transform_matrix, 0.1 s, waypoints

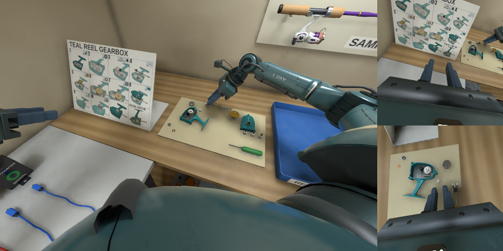R 541 -294 73, 27 50 -82, 85 -52 -4, 14. L 448 208 242, 67 -48 -57, -58 -81 0, 30. Base. Head -20 49. Camera 103 -27 474, 62 -23 -75, -35 -94 0
right matrix: 0.448 0.853 0.266 0.541 0.692 -0.520 0.501 -0.294 0.566 -0.040 -0.823 0.073; gripper: 0.014
left matrix: 0.464 -0.583 0.666 0.448 -0.333 -0.812 -0.479 0.208 0.821 0.001 -0.571 0.242; gripper: 0.030
base: 0.000 0.000 0.000
head: -0.354 0.848

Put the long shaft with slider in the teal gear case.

right matrix: 0.558 0.782 0.277 0.542 0.697 -0.623 0.355 -0.338 0.450 -0.005 -0.893 0.068
left matrix: 0.465 -0.583 0.666 0.448 -0.333 -0.812 -0.479 0.208 0.821 0.001 -0.572 0.242
base: 0.000 0.000 -0.001
head: -0.362 0.845
